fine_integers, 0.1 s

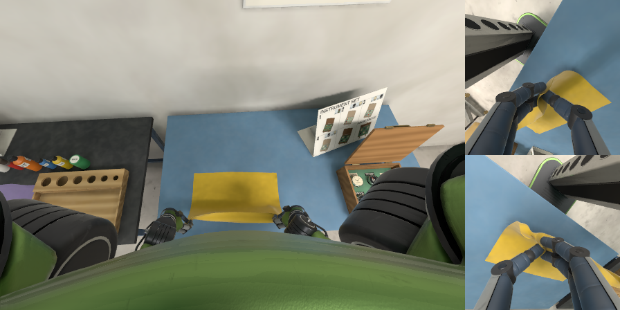R 148 -206 169, 6 26 -96, -62 76 17, 0, tips 0 -6 145, 12 5 147, -12 3 146. L 157 185 167, -4 -28 -96, 86 47 -17, 0, tips 0 5 145, 12 -3 145, -12 -3 147. Base. Head -4 66. Camera 88 -4 999, 41 -3 -91, -7 -100 0
14828,-20626,16891,-9722,28143,3499,0,0,-618,14482,1152,501,14660,-1151,265,14553,15675,18465,16668,15061,26031,-3953,0,0,504,14518,1151,-278,14536,-1152,-335,14682,0,0,0,-686,11508

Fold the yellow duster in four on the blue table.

17030,-20833,16559,-10447,28135,2799,0,0,1914,12915,1152,-1682,13505,-1152,-1561,13559,17893,18262,16377,15745,25800,-3090,0,0,-2095,12890,1151,1490,13522,-1152,1800,13490,0,15,1,-688,11508
